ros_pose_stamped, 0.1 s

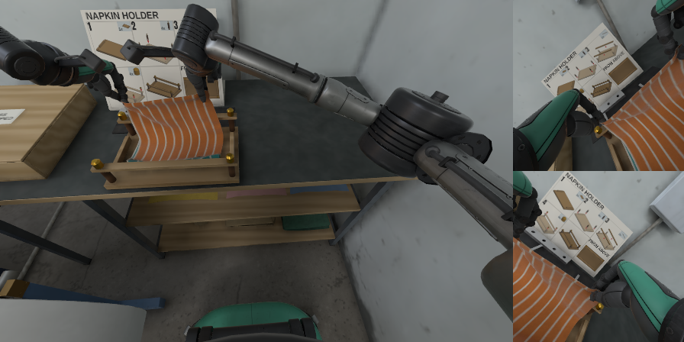R 623 94 176, 18 3 -98, 98 13 18, 0, tips 16 39 126, 22 51 126, 8 49 127, -10 43 56, -22 42 51. L 617 296 167, 18 -3 -98, -98 12 -19, 0, tips 9 -56 119, 21 -47 124, 6 -68 123, -10 -43 56, -22 -42 51. Base. Head -4 44. Camera 143 -6 470, 61 -5 -79, -7 -100 1
right_pose: {position: {x: 0.6232, y: 0.0944, z: 0.1761}, orientation: {x: 0.657, y: 0.749, z: 0.072, w: 0.056}}
right_gripper: {position: 0.0000}
right_thumb: {thumb_x: 0.0164, thumb_y: 0.0395, thumb_z: 0.1262}
right_index: {index_x: 0.0220, index_y: 0.0511, index_z: 0.1259}
right_middle: {middle_x: 0.0082, middle_y: 0.0492, middle_z: 0.1266}
right_ring: {ring_x: -0.0104, ring_y: 0.0427, ring_z: 0.0560}
right_little: {little_x: -0.0220, little_y: 0.0418, little_z: 0.0509}
left_pose: {position: {x: 0.6174, y: 0.2959, z: 0.1673}, orientation: {x: -0.661, y: 0.744, z: -0.073, w: 0.059}}
left_gripper: {position: 0.0000}
left_thumb: {thumb_x: 0.0094, thumb_y: -0.0557, thumb_z: 0.1193}
left_index: {index_x: 0.0208, index_y: -0.0466, index_z: 0.1243}
left_middle: {middle_x: 0.0063, middle_y: -0.0685, middle_z: 0.1232}
left_ring: {ring_x: -0.0104, ring_y: -0.0430, ring_z: 0.0558}
left_little: {little_x: -0.0219, little_y: -0.0418, little_z: 0.0510}
base: {forward: 0.0000, left: 0.0000, turn_left: 0.000}
head: {pan: -0.070, tilt: 0.768}

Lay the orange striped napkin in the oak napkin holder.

right_pose: {position: {x: 0.6317, y: 0.0913, z: 0.1668}, orientation: {x: 0.657, y: 0.748, z: 0.071, w: 0.056}}
right_thumb: {thumb_x: 0.0171, thumb_y: 0.0674, thumb_z: 0.1154}
right_index: {index_x: 0.0196, index_y: 0.0364, index_z: 0.1194}
right_middle: {middle_x: 0.0045, middle_y: 0.0364, middle_z: 0.1193}
right_ring: {ring_x: -0.0106, ring_y: 0.0429, ring_z: 0.0558}
right_little: {little_x: -0.0214, little_y: 0.0414, little_z: 0.0513}
left_pose: {position: {x: 0.6256, y: 0.2987, z: 0.1594}, orientation: {x: -0.661, y: 0.745, z: -0.070, w: 0.057}}
left_thumb: {thumb_x: 0.0171, thumb_y: -0.0648, thumb_z: 0.1146}
left_index: {index_x: 0.0198, index_y: -0.0378, index_z: 0.1206}
left_middle: {middle_x: 0.0055, middle_y: -0.0671, middle_z: 0.1229}
left_ring: {ring_x: -0.0105, ring_y: -0.0433, ring_z: 0.0555}
left_little: {little_x: -0.0212, little_y: -0.0410, little_z: 0.0513}
base: {forward: 0.0001, left: 0.0000, turn_left: 0.000}
